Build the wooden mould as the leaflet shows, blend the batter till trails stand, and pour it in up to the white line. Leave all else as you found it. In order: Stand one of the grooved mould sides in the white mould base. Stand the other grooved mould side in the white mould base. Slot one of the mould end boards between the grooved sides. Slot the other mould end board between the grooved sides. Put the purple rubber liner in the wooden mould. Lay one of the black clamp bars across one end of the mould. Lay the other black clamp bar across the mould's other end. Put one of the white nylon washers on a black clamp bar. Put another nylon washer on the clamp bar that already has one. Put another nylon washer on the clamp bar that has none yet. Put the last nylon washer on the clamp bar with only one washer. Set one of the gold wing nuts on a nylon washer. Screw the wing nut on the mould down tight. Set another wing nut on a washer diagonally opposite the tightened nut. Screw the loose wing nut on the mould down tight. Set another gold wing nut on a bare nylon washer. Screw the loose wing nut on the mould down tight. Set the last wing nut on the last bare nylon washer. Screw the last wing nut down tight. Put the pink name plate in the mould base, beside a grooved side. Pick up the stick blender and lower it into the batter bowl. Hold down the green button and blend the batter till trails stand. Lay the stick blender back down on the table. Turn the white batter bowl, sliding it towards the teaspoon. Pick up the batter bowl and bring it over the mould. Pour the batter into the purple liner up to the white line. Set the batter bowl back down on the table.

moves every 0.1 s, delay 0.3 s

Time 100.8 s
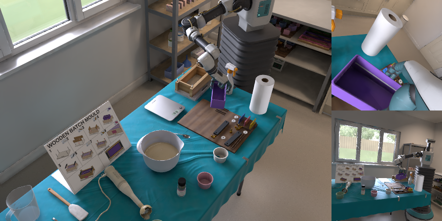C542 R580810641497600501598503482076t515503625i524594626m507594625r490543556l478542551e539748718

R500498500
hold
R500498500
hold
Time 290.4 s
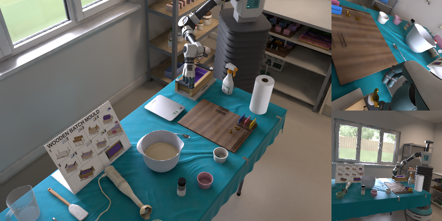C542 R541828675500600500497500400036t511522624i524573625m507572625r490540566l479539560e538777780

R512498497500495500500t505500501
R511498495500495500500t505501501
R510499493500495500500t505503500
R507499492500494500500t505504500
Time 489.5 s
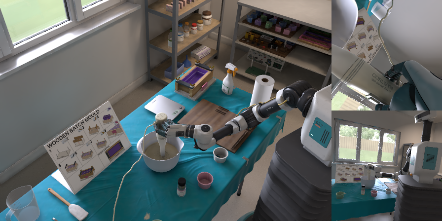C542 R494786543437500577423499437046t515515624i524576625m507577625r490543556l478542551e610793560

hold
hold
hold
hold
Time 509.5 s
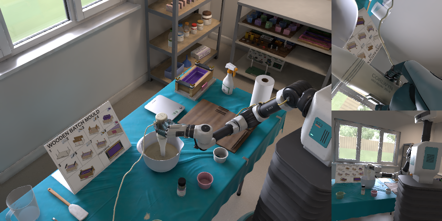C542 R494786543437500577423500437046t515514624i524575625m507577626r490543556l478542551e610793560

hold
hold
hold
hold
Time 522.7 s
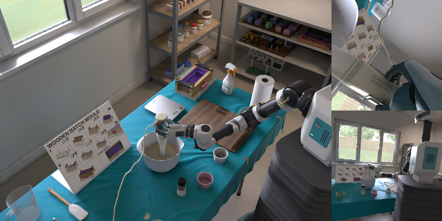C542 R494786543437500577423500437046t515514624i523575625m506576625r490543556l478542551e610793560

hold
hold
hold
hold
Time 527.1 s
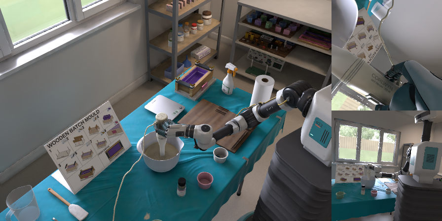C542 R494786543437500577423499437046t515514624i523575625m506576625r490543556l478542551e610793560

hold
hold
hold
hold
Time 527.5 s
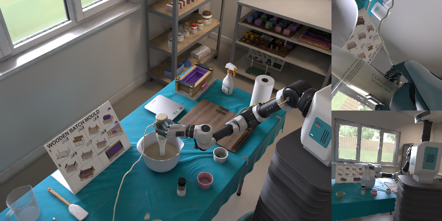C542 R494786543437500577423500437046t515514624i523575625m506576625r490543556l478542551e610793560

hold
hold
hold
hold
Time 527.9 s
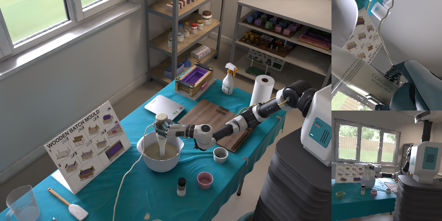C542 R494786543437500577423500437046t515514624i523575625m506576625r490543556l478542551e610793560

hold
hold
hold
hold
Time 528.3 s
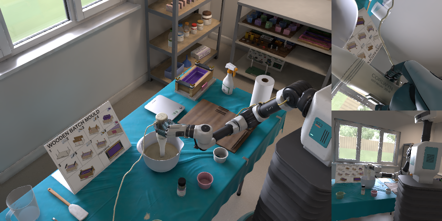C542 R494786543437500577423500437046t515514624i523575625m506576625r490543556l478542551e610793560

hold
hold
hold
hold
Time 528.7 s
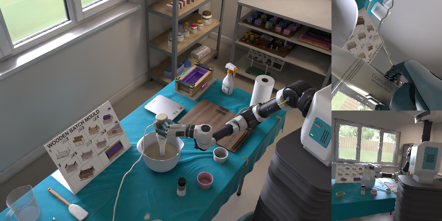C542 R494786543437500577423500437046t515514624i523575625m506576625r490543556l478542551e610793560

hold
hold
Rt500524496m500488497
hold
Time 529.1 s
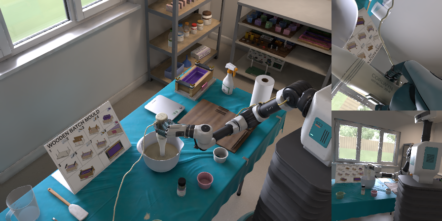C542 R494786543437500577423500437046t515514624i523575625m506576625r490543556l478542551e610793560

hold
hold
hold
hold
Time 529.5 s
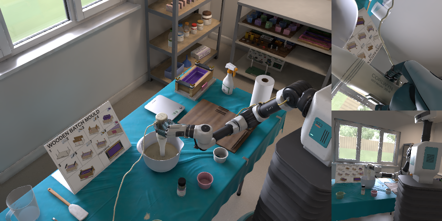C542 R494786543437500577423499437046t515514624i523575625m506576625r490543556l478542551e610793560

hold
hold
hold
hold
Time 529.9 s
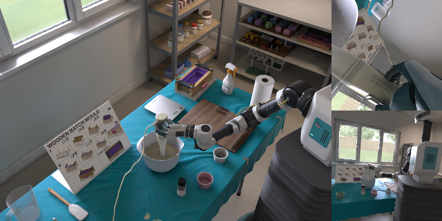C542 R494786543437500577423499437046t515514624i523575625m506576625r490543556l478542551e610793560

hold
hold
hold
hold
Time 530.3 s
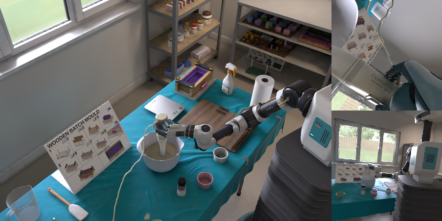C542 R494786543437500577423499437046t515514624i523575625m506576625r490543556l478542551e610793560

hold
Rt502525495
hold
hold
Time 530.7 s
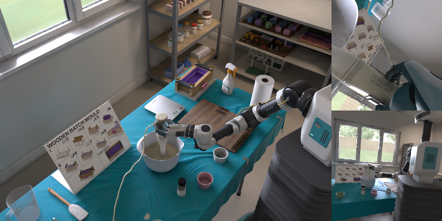C542 R494786543437500577423499437046t514514624i523575625m507576625r490543556l478542551e610793560

hold
hold
hold
hold
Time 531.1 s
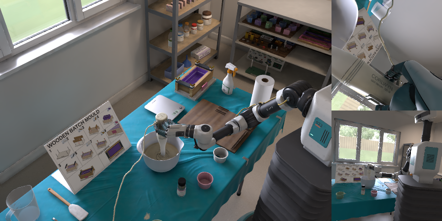C542 R494786543437500577423500437046t515514624i523575625m507576625r490543556l478542551e610793560

hold
hold
hold
hold
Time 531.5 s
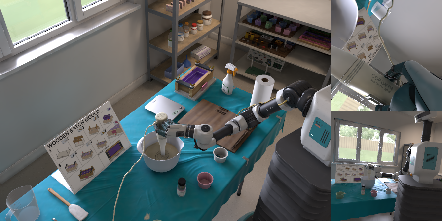C542 R494786543437500577423500437046t515514624i523575625m507576625r490543556l478542551e610793560

hold
hold
hold
hold
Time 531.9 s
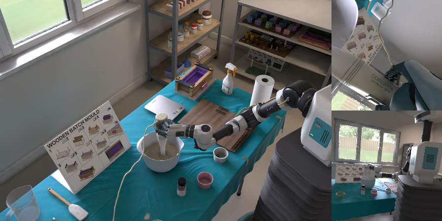C542 R494786543437500577423500437046t515514624i523575625m507576625r490543556l478542551e610793560

hold
hold
hold
hold
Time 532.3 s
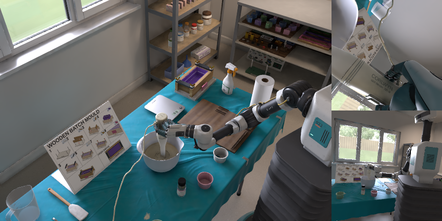C542 R494786543437500577423500437046t515514624i523575625m507576625r490543556l478542551e610793560

hold
hold
Rt503525495
hold
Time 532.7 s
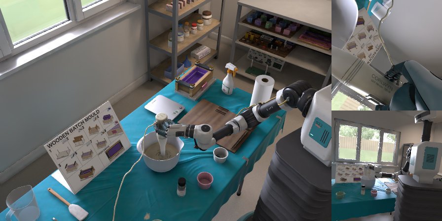C542 R494786543437500577423500437046t515514624i523575625m507576625r490543556l478542551e610793560

hold
hold
hold
hold
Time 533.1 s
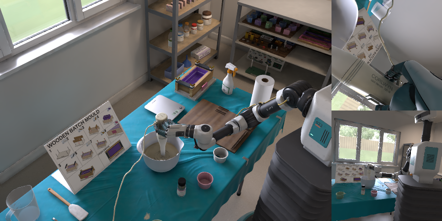C542 R494786543437500577423500437046t515514624i524575625m507576625r490543556l478542551e610793560

hold
hold
hold
hold
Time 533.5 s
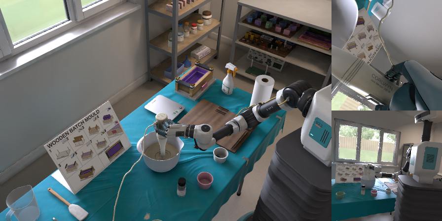C542 R494786543437500577423500437046t515514624i524575625m507576625r490543556l478542551e610793560

hold
hold
hold
hold
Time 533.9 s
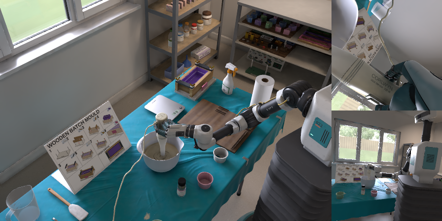C542 R494786543437500577423500437046t515514624i524575625m507576625r490543556l478542551e610793560

hold
hold
hold
hold
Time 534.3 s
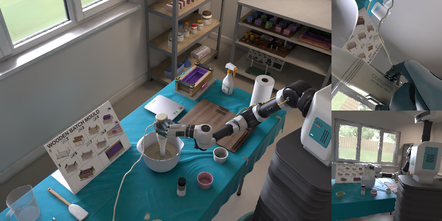C542 R494786543437500577423500437046t515514624i524575625m507576625r490543556l478542551e610793560

hold
hold
hold
hold
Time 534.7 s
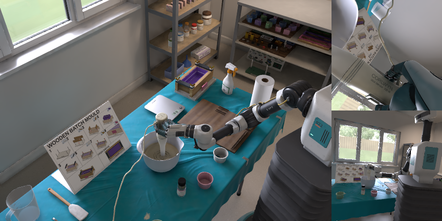C542 R494786543437500577423500437046t515514624i524575625m507576625r490543556l478542551e610793560

hold
hold
hold
hold
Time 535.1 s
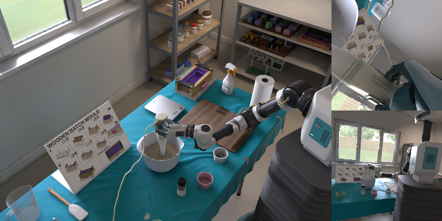C542 R494786543437500577423500437046t515514624i524575625m507576625r490543556l478542551e610793560

hold
hold
hold
hold
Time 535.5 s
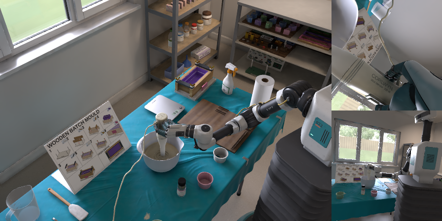C542 R494786543437500577423500437046t515514624i524575625m507576625r490543556l478542551e610793560

hold
hold
hold
Rt502516498i499493499m500492498
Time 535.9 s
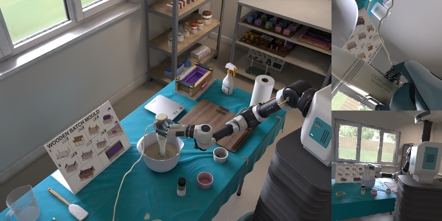C542 R494786543437500577423500437046t515514624i524575625m507576625r490543556l478542551e610793560

Rt500504500i500498500m500498500
Rt500498500i500502500m500501500
Rt500497500i500504500m500504500
Rt500495500i500507500m500507500r500500501l500500501
